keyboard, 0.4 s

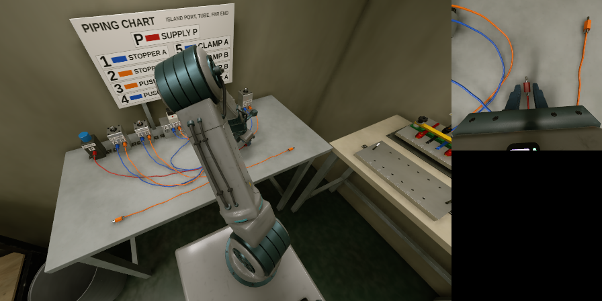R 100 608 580, 32 91 26, 65 -1 -76, 24. Base. Head -24 49. Camera 638, 0 76 65, 100 0 0

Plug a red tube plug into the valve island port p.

> f13
